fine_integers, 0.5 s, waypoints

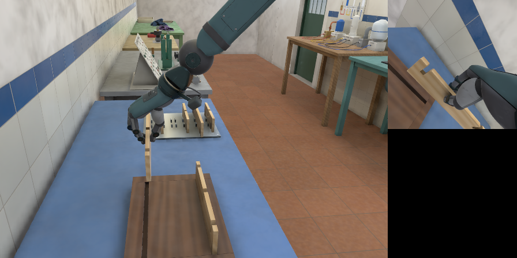R 238 690 176, 24 1 -97, -5 100 0, 5, tips 15 35 124, 22 55 125, 3 56 125. Base. Camera -448 621 507, 91 -6 -41, -6 -100 2
23850,69023,17612,-761,28987,82,489,1511,3538,12410,2155,5483,12541,345,5571,12480,0,0,0

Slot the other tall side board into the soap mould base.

23889,69019,17643,-749,28976,85,0,1576,5230,11812,2071,4350,12035,398,5010,12211,-10859,14,-18
